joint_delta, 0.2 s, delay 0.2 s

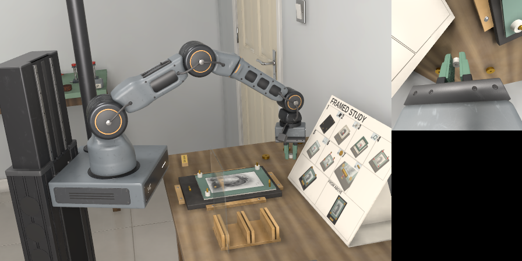R joints -25 58 68 0 54 -62, 584 248 63, 1 0 -100, -100 5 -1, 14. Torso joints 539. Base. Camera 610 -1325 711, -20 92 -33, 98 19 -8

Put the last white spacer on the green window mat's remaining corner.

R554402666501435786487 B500500500
